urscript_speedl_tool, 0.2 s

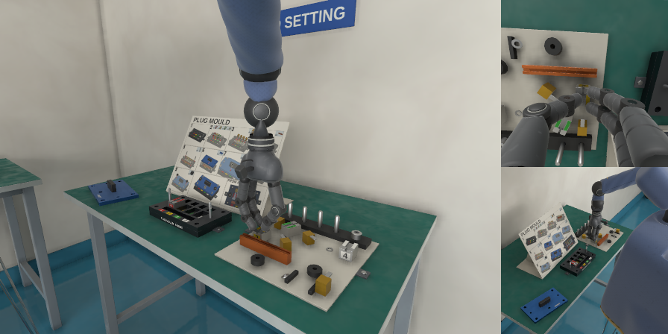R 23 305 640, 0 100 -1, -76 0 65, 5, tips 0 -15 177, 15 13 178, -15 13 178. Base. Camera 1136, 0 26 97, 100 1 0

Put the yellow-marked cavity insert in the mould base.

speedl(in_tool([-0.003, 0.009, -0.054, 0.00, 0.00, 0.00]), a=5)
rq_move(255)
set_thumb([0.000, 0.000, 0.000])
set_index([0.000, 0.000, 0.000])
set_middle([0.000, 0.000, 0.000])
set_base([0.000, 0.000, 0.00])
